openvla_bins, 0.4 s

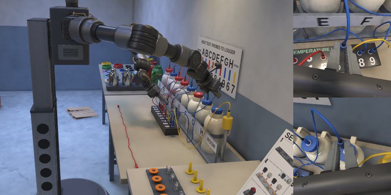R 339 -16 1374, 57 51 64, 58 29 -76, 10. L 115 24 1719, 72 68 13, -11 30 -95, 10. Base. Camera 1460, 5 -95 -31

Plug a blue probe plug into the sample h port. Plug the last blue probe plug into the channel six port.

127 148 134 128 128 128 0 131 168 142 128 128 128 0 128 128 128
